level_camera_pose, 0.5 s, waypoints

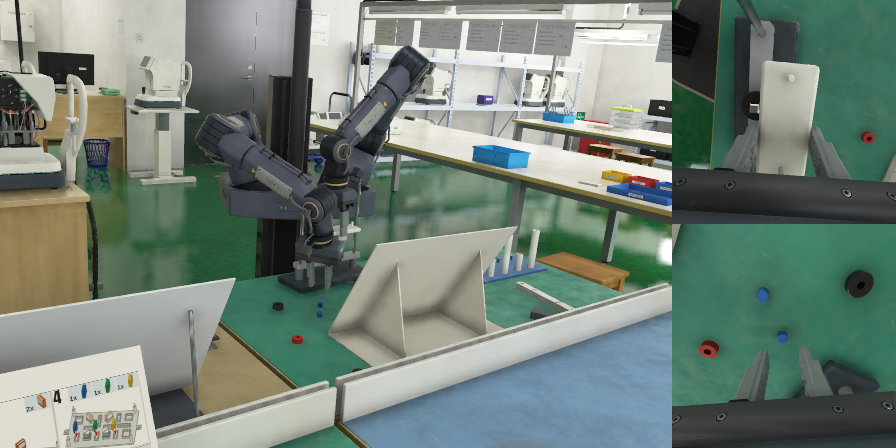R 1 568 1514, 6 97 25, -96 0 27, 32. L 35 473 1687, 7 100 7, 65 0 -76, 51. Base. Camera 1389, 2 26 96, 100 -7 0
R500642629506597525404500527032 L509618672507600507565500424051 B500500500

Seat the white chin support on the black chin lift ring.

L504621677508599507565500424042
